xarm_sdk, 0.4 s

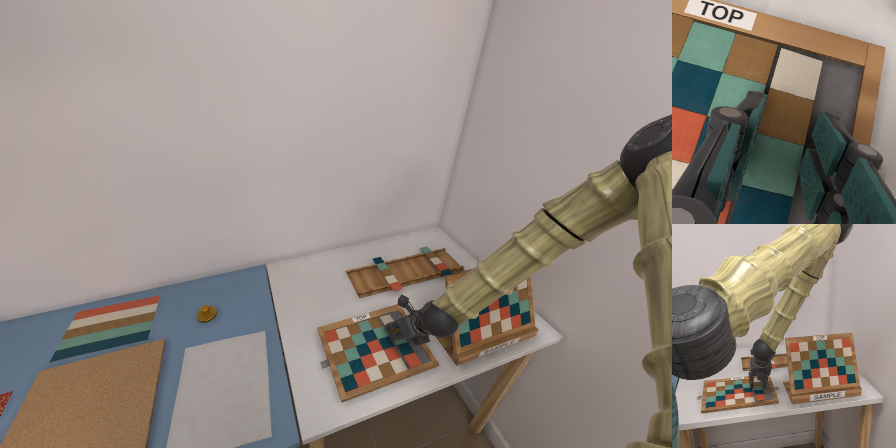R 670 -219 43, 48 21 -85, 29 -95 -7, 37. Base. Camera 139 -4 802, 83 -3 -56, -4 -100 0
arm.set_servo_cartesian([669.9, -219.2, 43.4, -175.0, -31.0, 14.4])
arm.set_gripper_position(280)
base.move(0.0, 0.0, 0.0)

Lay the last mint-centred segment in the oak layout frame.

arm.set_servo_cartesian([674.7, -217.4, 40.3, -174.8, -32.8, 13.8])
arm.set_gripper_position(236)
